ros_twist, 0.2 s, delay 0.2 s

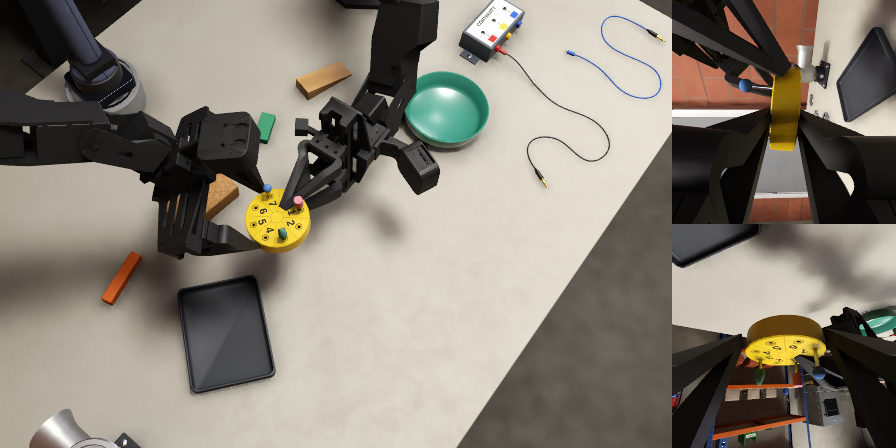R 332 -12 148, 48 45 -75, -67 74 2, 66. L 347 28 139, 17 -98 -4, 3 4 -100, 17. Camera 600 -196 807, -28 33 -90, 70 71 4

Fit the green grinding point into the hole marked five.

right_twist: {linear: {x: -0.006, y: -0.015, z: 0.078}, angular: {x: -0.10, y: 0.05, z: 0.01}}
right_gripper: {position: 0.052}
left_twist: {linear: {x: 0.000, y: 0.000, z: 0.000}, angular: {x: 0.00, y: 0.00, z: 0.00}}
left_gripper: {position: 0.014}
